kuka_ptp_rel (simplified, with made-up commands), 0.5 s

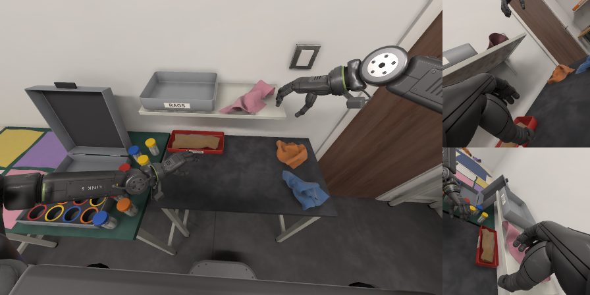R joints 105 62 -100 103 122 -44 -32, 530 -170 408, 12 23 -97, 45 86 26, 50, tips 13 8 105, 17 71 105, 3 71 105, -10 71 102, -23 73 92. L joints 63 64 -109 112 -86 -21 152, 464 142 165, 39 -45 -80, -57 57 -59, 51, tips 12 -8 105, 18 -72 106, 3 -71 105, -11 -73 102, -23 -74 92. Torso joints 844. Base. Camera 130 4 708, 63 4 -78, 6 -100 0

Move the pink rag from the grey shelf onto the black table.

R: PTP_REL {A1 -4.85, A2 -16.50, A3 4.16, A4 -24.42, A5 5.78, A6 -11.38, A7 -13.60}
R: GRIP(50.2)
L: PTP_REL {A1 5.50, A2 -2.44, A3 -7.43, A4 -2.58, A5 -18.38, A6 -6.47, A7 16.10}
L: GRIP(47.6)
L: SET_thumb({thumb_x -0.1, thumb_y -4.6, thumb_z 0.0})
L: SET_index({index_x 0.0, index_y 2.3, index_z 0.0})
L: SET_middle({middle_x 0.0, middle_y 2.3, middle_z 0.0})
SET_torso({t1 1.6})
